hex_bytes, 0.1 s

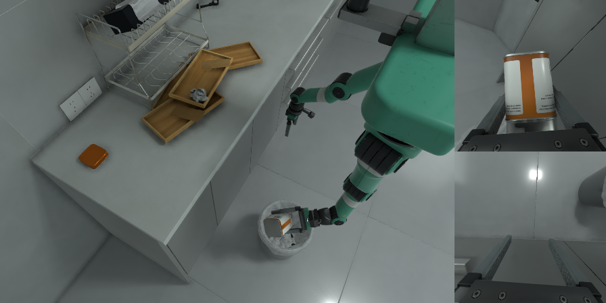R 298 1237 959, 0 100 0, -55 0 -83, 80. L 168 1194 435, -96 29 0, -19 -62 76, 73. Base. Camera 1672, -2 83 55, 100 3 0

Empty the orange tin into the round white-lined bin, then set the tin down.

80080080080080080000083687C7BB7E587492834B800800800
